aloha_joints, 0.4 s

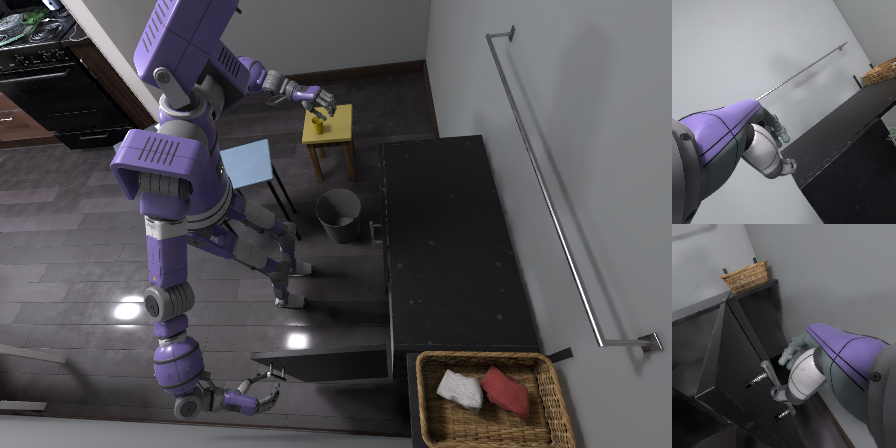R joints -1 40 40 28 124 -71 -58, 184 -567 722, 46 61 -64, 80 -60 0, 36, tips 15 22 124, 21 72 126, 4 73 125, -12 73 121. L joints -44 53 35 139 31 -6 24, 358 282 989, 57 -22 -79, -74 26 -62, 28, tips 15 -25 124, 21 -68 125, 4 -68 125, -13 -69 122. Torso joints 469. Base. Camera 544 -645 1750, -15 52 -84, 99 4 -15
[-0.764, 0.930, 0.616, 2.426, 0.547, -0.101, 0.424, 0.29, 0.015, -0.025, 0.124, 0.021, -0.068, 0.125, 0.004, -0.068, 0.125, -0.013, -0.069, 0.122, -0.011, 0.695, 0.690, 0.487, 2.173, -1.236, -1.011, 0.37, 0.015, 0.022, 0.124, 0.021, 0.072, 0.126, 0.004, 0.073, 0.125, -0.012, 0.073, 0.121, 0.469, 0.000, 0.000, 0.000]

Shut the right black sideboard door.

[-0.765, 0.930, 0.617, 2.427, 0.547, -0.100, 0.424, 0.29, 0.015, -0.025, 0.124, 0.021, -0.068, 0.125, 0.004, -0.068, 0.125, -0.013, -0.069, 0.122, 0.057, 0.674, 0.665, 0.434, 2.150, -1.219, -1.054, 0.37, 0.015, 0.022, 0.124, 0.021, 0.072, 0.126, 0.004, 0.073, 0.125, -0.012, 0.073, 0.121, 0.469, 0.000, 0.000, 0.000]
